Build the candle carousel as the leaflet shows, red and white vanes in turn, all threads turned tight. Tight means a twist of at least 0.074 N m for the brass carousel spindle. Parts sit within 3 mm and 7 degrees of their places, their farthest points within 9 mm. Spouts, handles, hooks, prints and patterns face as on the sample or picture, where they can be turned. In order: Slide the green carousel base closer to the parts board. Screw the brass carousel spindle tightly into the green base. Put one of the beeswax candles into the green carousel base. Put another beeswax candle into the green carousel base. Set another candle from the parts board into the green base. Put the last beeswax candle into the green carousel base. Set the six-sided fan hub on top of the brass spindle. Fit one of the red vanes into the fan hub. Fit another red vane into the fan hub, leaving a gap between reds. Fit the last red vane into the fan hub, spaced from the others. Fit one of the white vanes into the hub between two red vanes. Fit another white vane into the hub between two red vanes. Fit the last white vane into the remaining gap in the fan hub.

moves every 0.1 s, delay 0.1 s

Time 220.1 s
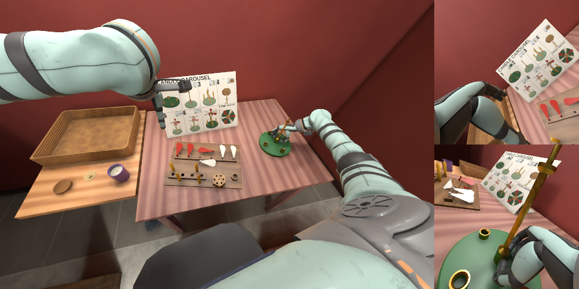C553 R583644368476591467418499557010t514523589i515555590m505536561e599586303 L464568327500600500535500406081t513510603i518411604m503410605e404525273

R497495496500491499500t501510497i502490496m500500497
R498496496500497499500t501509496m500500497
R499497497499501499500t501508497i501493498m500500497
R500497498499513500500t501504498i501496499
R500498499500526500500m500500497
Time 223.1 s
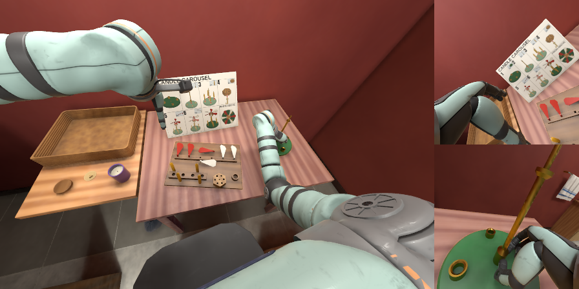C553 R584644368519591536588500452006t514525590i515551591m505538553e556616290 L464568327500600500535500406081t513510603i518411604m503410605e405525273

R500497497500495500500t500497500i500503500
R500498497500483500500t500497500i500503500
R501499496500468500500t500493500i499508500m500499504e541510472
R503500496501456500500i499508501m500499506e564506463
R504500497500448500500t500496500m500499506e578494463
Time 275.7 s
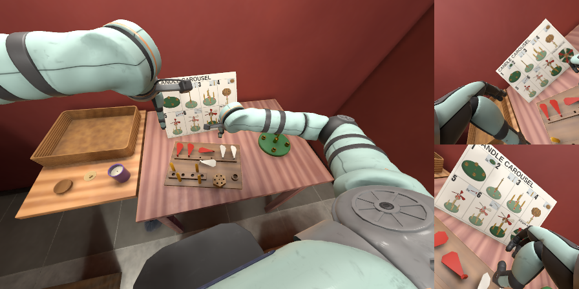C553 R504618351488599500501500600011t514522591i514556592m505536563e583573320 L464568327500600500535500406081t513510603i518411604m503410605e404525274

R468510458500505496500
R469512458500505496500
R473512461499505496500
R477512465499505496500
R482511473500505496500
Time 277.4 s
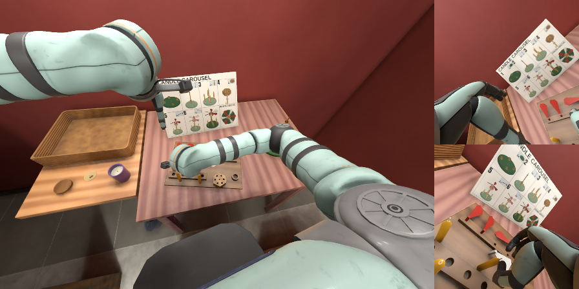C553 R485628325500600500516500599011t514522591i514556592m505536563e553584321 L464568327500600500535500406081t513510603i518411604m503410605e405526274

R500503499
R500508499
R500512499
R500514498
R500513498
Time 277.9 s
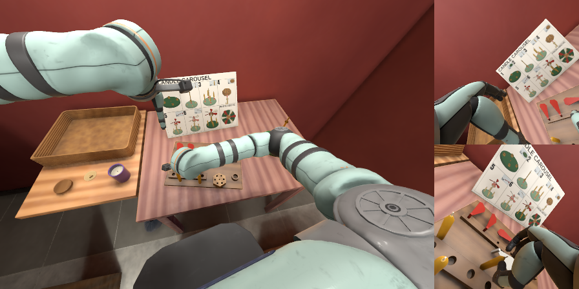C553 R485634325500600500516500599011t514522591i514556592m505536563e554587319 L464568327500600500535500406081t513510603i518411604m503410605e405526274

R501511499
R501508499
R500504499
R500501499
hold
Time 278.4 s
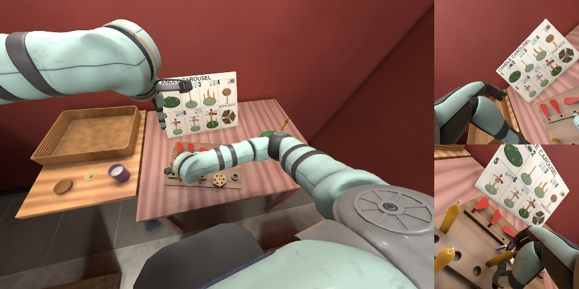C553 R485638325500600500516500599011t514522591i514556592m505536563e554590318 L464568327500600500535500406081t513510603i518411604m503410605e405525274

hold
Rt500503500i500497500
Rt501505500i501495500
Ri501495500
Ri500495500
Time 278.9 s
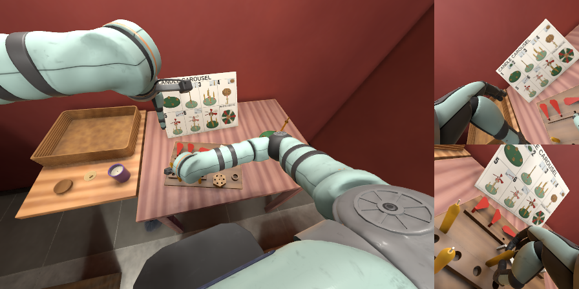C553 R485638325500600500516500599006t515526591i515552592m505536563e554590318 L464568327500600500535500406081t513510603i518411604m503410605e405526274

Ri500495500
Rt500501500i501495500
Rt499498499i500499499
Rt500501498i501498498m500500498
Rt500504497i500497497m500500497
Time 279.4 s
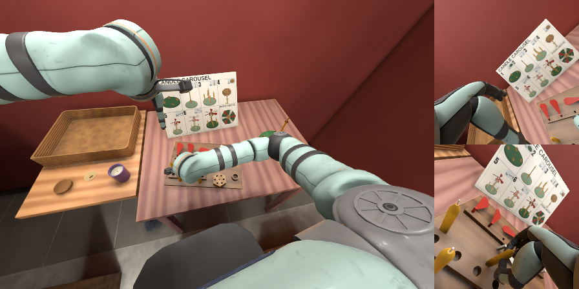C553 R485638325500600500516500599004t514526590i516548591m505536562e554590318 L464568327500600500535500406081t513510603i518411604m503410605e405526274

hold
Rt501504499i501496499m500500497
Rm500500497
Rt501504499
R500497499t500505498i500495498m500500497
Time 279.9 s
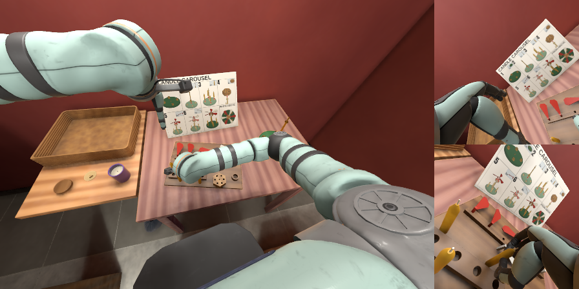C553 R485638325500600500516500599002t515527590i516548591m505536558e554590318 L464568327500600500535500406081t513510603i518411604m503410605e405526274

R500491499t501505498
R502484500
R511479505m500500498
R522478511
R533479517501500501500m500501498
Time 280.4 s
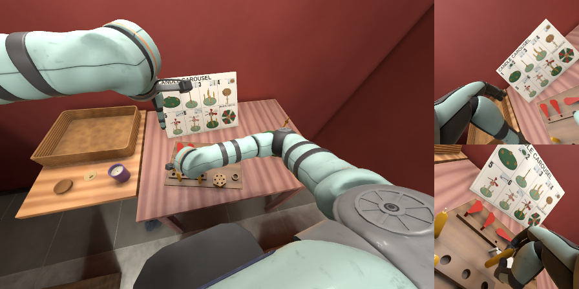C553 R490630327500600500516500599002t515527590i515547591m505537554e559585320 L465568327500600500535500406081t513510603i518411604m503410605e405526274

R542481522t501506498
R546484524m500501499
R547486524i501495498
R546487525
R546488525
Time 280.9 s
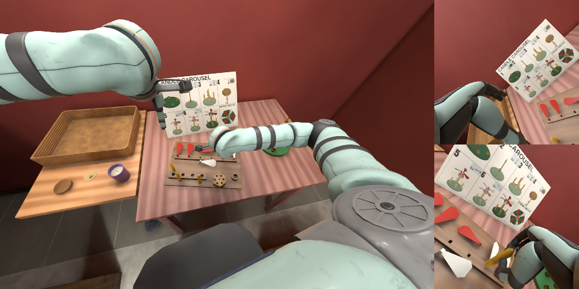C553 R514623341499600501516500599002t515527590i515548592m505538553e586575318 L464568327500600500535500406081t513510603i518411604m503410605e404526274

R547490525501501500500
R547492525
R547493525501500501500
R547495525
R547497525
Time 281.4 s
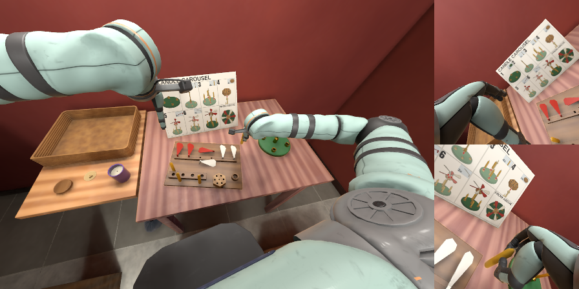C553 R540619356498600502516499599002t515527590i515548592m505538553e607561307 L464568327500600500535500406081t513510603i518411604m503410605e404526274

R546499525
R546504525501500500500
R544509524
R536515519501500501500
R527519514e502502497
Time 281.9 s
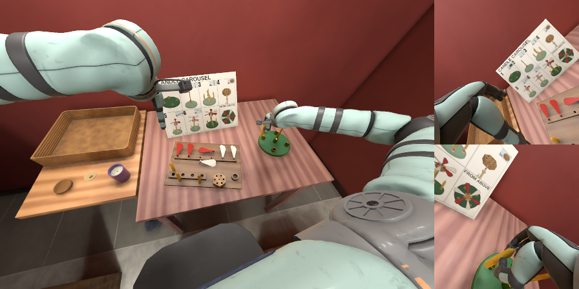C553 R564624369497600502516498599002t515527590i515548592m505538553e615555299 L464568327500600500535500406081t513510603i518411604m503410605e404526274

R515519507
R506515502
R501508499501500501500
R500501499
hold
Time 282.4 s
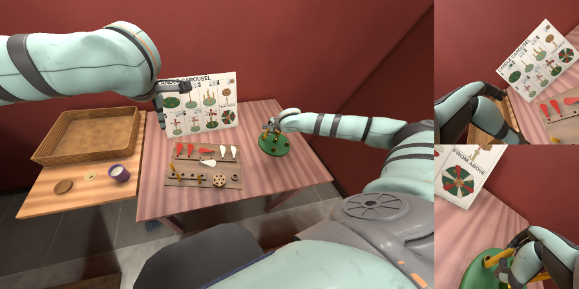C553 R569631372496600503516498599002t515527590i515548592m505538553e615557299 L464568327500600500535500406081t513510603i518411604m503410605e404526274

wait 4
R498498499
hold
hold
hold
R501500503503500498500
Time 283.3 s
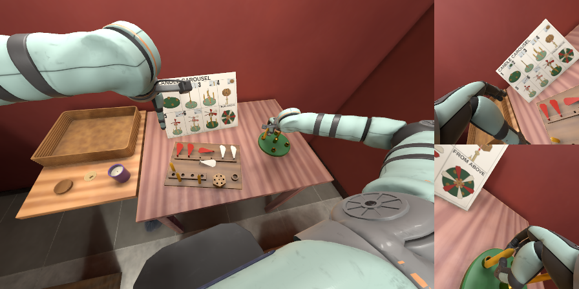C553 R568631372496600503516498599002t515527590i515548592m505538553e615557299 L464568327500600500535500406081t513510603i518411604m503410605e404526274

R502502508505501496500
R501503506504501497500
R501504501
R500506499
R500507498
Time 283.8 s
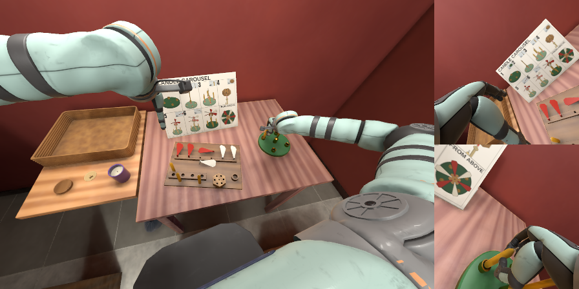C553 R569634375499600508517492598002t515527590i515548592m505538553e614561300 L464568327500600500535500406081t513510603i518411604m503410605e404526274

R500507498
R500507499
Rt500505499i501494497
R499500499t499502500i500498499
Rt499499501i500500501m500500501
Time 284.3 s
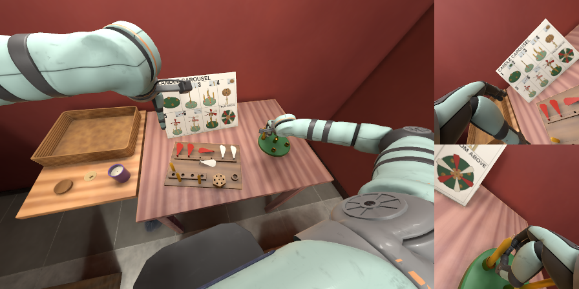C553 R569637374499600508517492598000t515532589i516543590m505538553e613563300 L464568327500600500535500406081t513510603i518411604m503410605e404526274

Ri500500501m500499502
Rt500497502i499507502m500499508
R500497499499500500500t499492501i498514501m500499508
R500497499498500500500t499490501i498516500
R499496499497500499500i499509500
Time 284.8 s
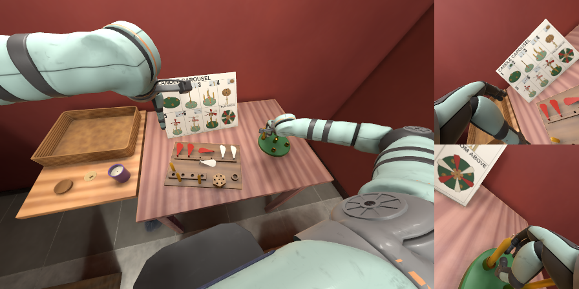C553 R569637374499600507517494598008t514525591i515555591m505536561e613563300 L464568327500600500535500406081t513510603i518411604m503410605e404526274

R499496499497500499500m500500501
R499496500498500500500
R498496500498500500500i500499500
R496496500497500500500
R494497500497500500500
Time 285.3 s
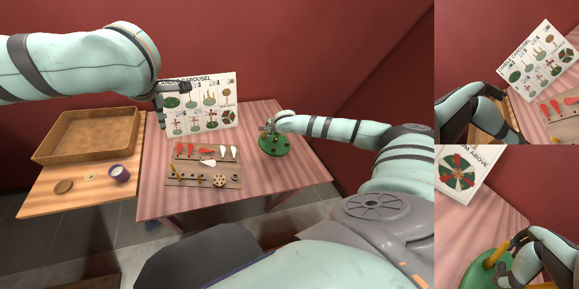C553 R568636375500600501517499599013t514521591i514558591m505536562e612562302 L464568327500600500535500406081t513510603i518411604m503410605e404526274

R494497500
R494498500
R495498500
R496498500
hold
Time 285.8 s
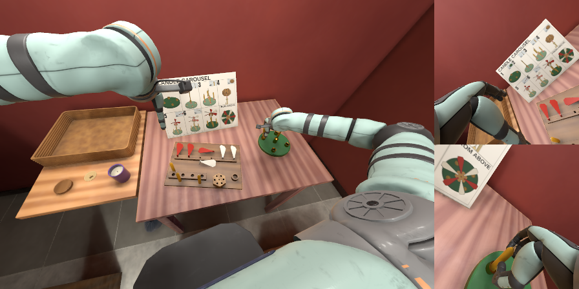C553 R566636375500600500517500599013t514521591i514558591m505536562e611563303 L464568327500600500535500406081t513510603i518411604m503410605e404526274

hold
Rt500503500i500497500
Rt501505500i501495500
hold
Ri500495500
Ri500495500
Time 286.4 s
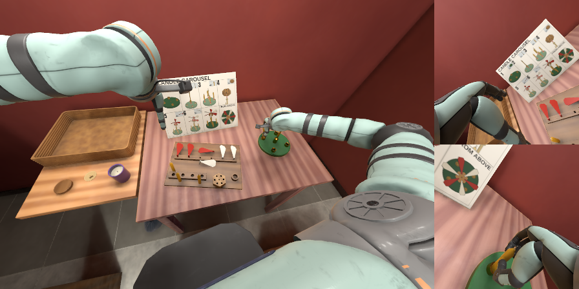C553 R565636375500600500517500599006t515525591i515552592m505536562e611563303 L464568327500600500535500406081t513510603i518411604m503410605e404526274

Rt499497499i500495500
Ri501495500
Ri501495500
Rt500498500i501495500
Rt501501500i500499499
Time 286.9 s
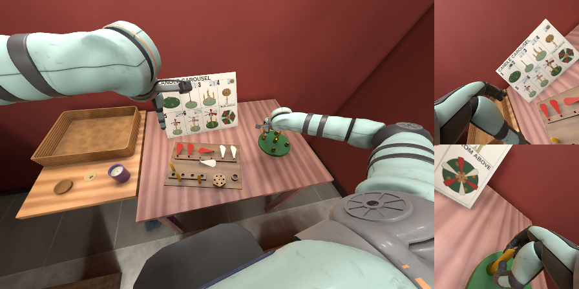C553 R565636375500600500517500599006t514522590i516546592m505536562e611563303 L464568327500600500535500406081t513510603i518411604m503410605e404526274

Rt501504499i500498498m500500498
Rt501506498i501497497m500500497
hold
Rt500505499i501494497m500500497
Rm500500497
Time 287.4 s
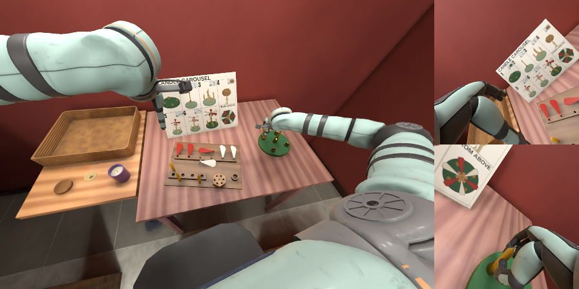C553 R565636375500600500516500599003t515526590i516547592m506536559e611563303 L464568327500600500535500406081t513510603i518411604m503410605e404526274

hold
Rm500500497
R500498498
R502498498500500501500
R504498498501500502500i501494497m500501498
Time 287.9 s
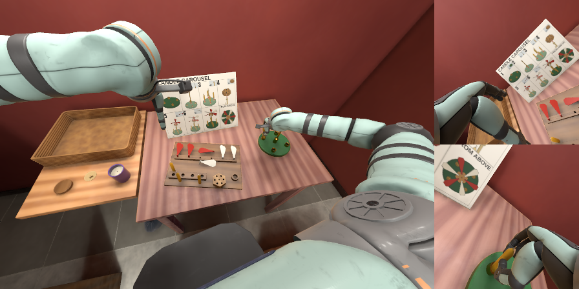C553 R566636375500600500516500599003t515526591i516546592m506536555e611563303 L464568327500600500535500406081t513510603i518411604m503410605e404526274

R505497498501500502500
R506497497501500502500
R505497498501500502500
R503498499500500502500
R501500499
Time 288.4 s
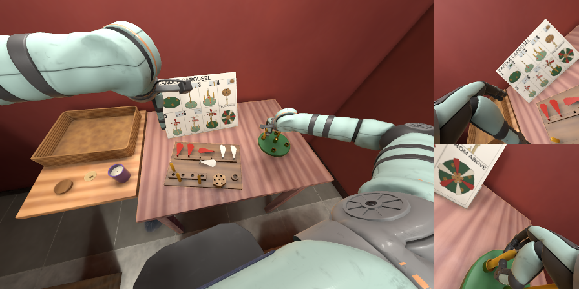C553 R568635375495600501516500599003t515526591i516546592m506537553e613561301 L464568327500600500535500406081t513510603i518411604m503410605e404526274

R500503498
R499505498
R499507498
hold
R500503499
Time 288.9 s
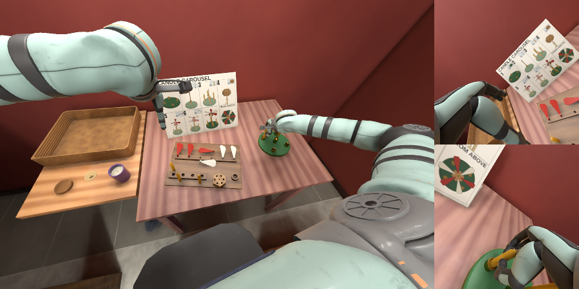C553 R568637375495600501516500599003t515526590i516546592m506537553e613563301 L464568327500600500535500406081t513510603i518411604m503410605e404526274

R500501499
hold
R500498499
hold
hold
hold
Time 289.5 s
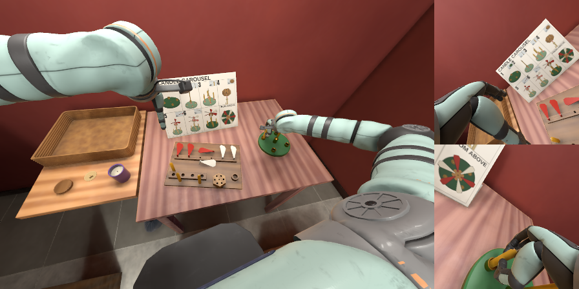C553 R568637375495600501516500599003t515526590i516546592m506537553e613563301 L464568327500600500535500406081t513510603i518411604m503410605e404526274

Rt499503498m500500499
Rt499501499i500498499
R500500498t500499500i500501500m500500501
Ri500501500m500500501
Rt500498500i500502500
R499499499t500497500i500502500
Rt500494501i500505500
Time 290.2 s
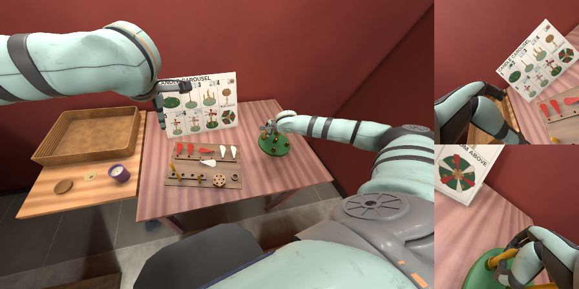C553 R568638375495600501516500599006t515524590i516548592m506538553e613563301 L464568327500600500535500406081t513510603i518411604m503410605e404526274

Rt500495500i499509499m500498503
Rt500499500i499507499m500498505
Rt500502500m500500508
Rm500501508
hold
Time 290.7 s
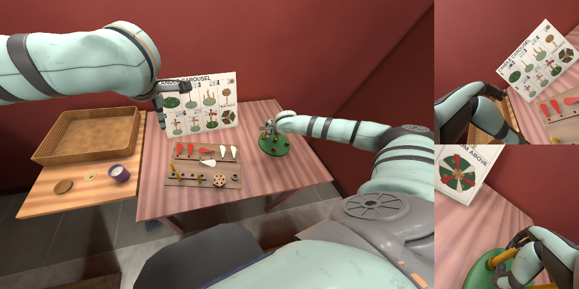C553 R568638375495600501516500599013t514521591i515557591m506536560e613563301 L464568327500600500535500406081t513510603i518411604m503410605e404526274

R500497499
Rm499500500
R499496499m500500499
R498489498500500499500m500500499
R498482497500500497500
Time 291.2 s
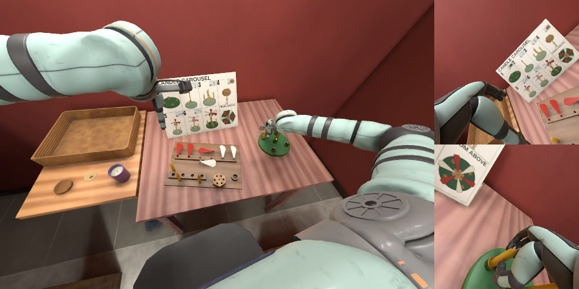C553 R568637375495600501516500599012t514522591i515557591m505537563e613562301 L464568327500600500535500406081t513510603i518411604m503410605e404526274

R498477497500500497500
R498475497499500497500
R498482497
hold
hold
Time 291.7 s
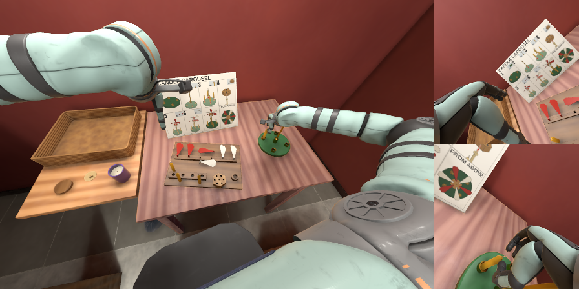C553 R568627374500600500516500599012t514522591i515557591m505537563e614557301 L464568327500600500535500406081t513510603i518411604m503410605e404526274

Rt500502500i500499500
Rt500505500i500495501
hold
Ri500495500
Ri501494500
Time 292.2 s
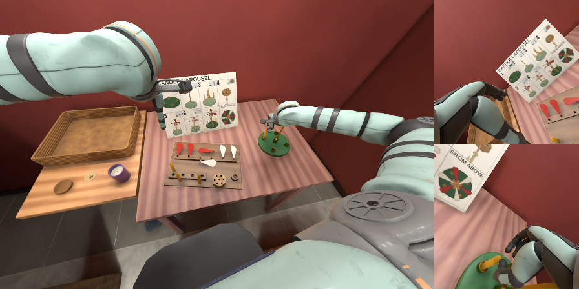C553 R568627374500600500516500599006t514526591i515552592m505537563e614557301 L464568327500600500535500406081t513510603i518411604m503410605e404526274

Rt500501500i501494500
Rt500502500i501495500
Rt500502500i501494499
Rt500503500
Rt500504500
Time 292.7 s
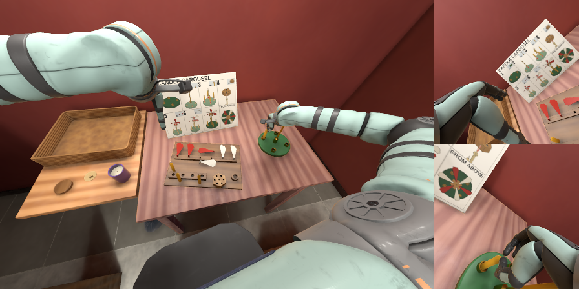C553 R568627374500600500516500599000t515529591i516544592m505537563e614557301 L464568327500600500535500406081t513510603i518411604m503410605e404526274

Rt500505500i500498500
R499499499t500505500
R499501499t500505500
R500504499t500501499i500499499
R500506499t501502498i501497498m500500498
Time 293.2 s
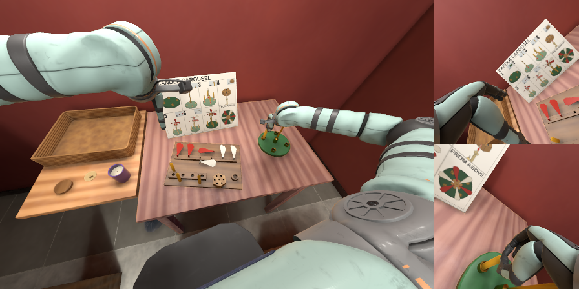C553 R568629374500600500516500599000t514534591i516543592m505537563e613558301 L464568327500600500535500406081t513510603i518411604m503410605e404526274

R499508498t501502498m500500497
R499512498t501505497i501495498
R500513498m500500497
hold
Rm500500497
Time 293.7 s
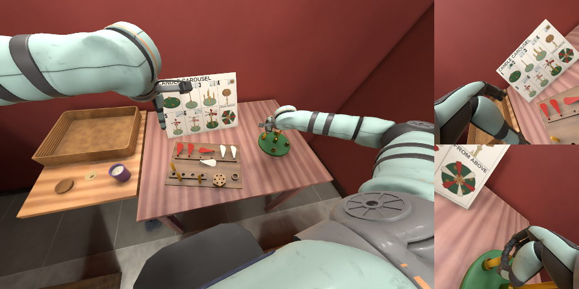C553 R568633374500600500516500599000t515533590i517541591m505537558e613561302 L464568328500600500535500406081t513510603i518411604m503410605e404526274

hold
Ri500496498m500500498
R499496498t500502499i499499499m500500499
R499495499t500496500i498507500m500500503
R500495499t500490502i498514501m500500505
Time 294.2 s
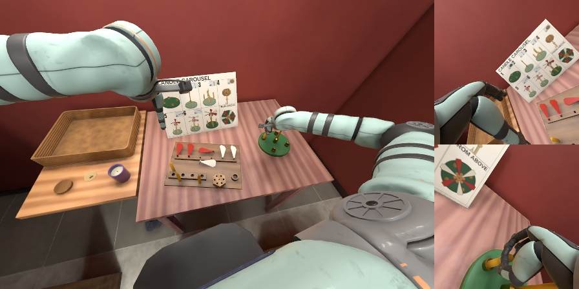C553 R567633374500600500516500599000t514532590i517543591m505537556e613560302 L464568327500600500535500406081t513510603i518411604m503410605e404526274

Rt500489501i498515501m500500505
R501498499t500492500i498512500m500500504
R502499500i499505500
R503501500
R502504500
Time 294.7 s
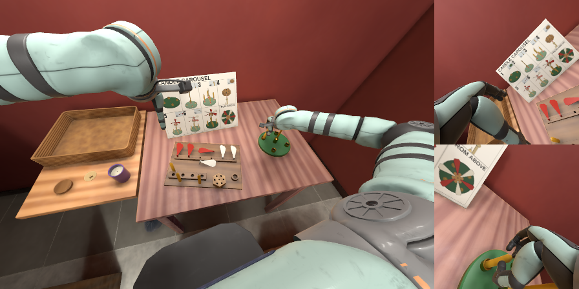C553 R569633375500600500516500599013t514522591i514558591m505537562e613560301 L464568327500600500535500406081t513510603i518411604m503410605e404526274

R501506499
R500505499
R499502499
hold
hold
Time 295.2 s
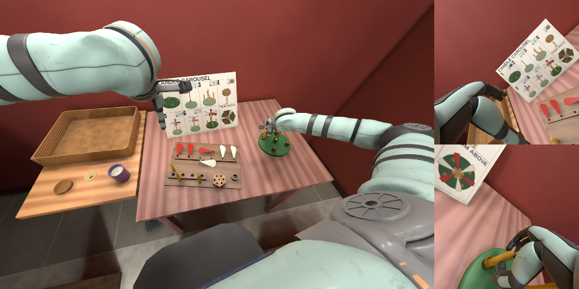C553 R569636375500600500516500599013t514522591i514558592m505537562e613562301 L464568327500600500535500406081t513510603i518411604m503410605e404526274

Rt500505500i500496500
Ri500495500
Ri500495500
Rt500499500i501495500
Rt500497500i501495500
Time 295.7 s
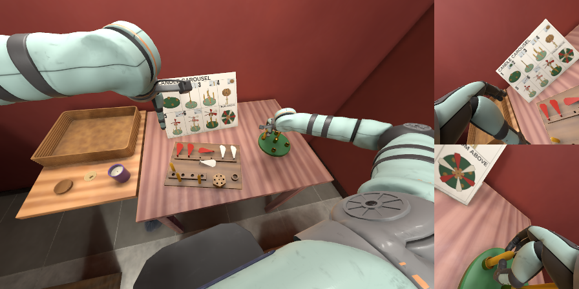C553 R569636375500600500516500599006t514525591i515552592m505537563e613562301 L464568327500600500535500406081t513510603i518411604m503410605e404526274

Ri501495500
Ri500495500
Ri500495500
Rt500501499i500499499
Rt500504499i500498498m500500499
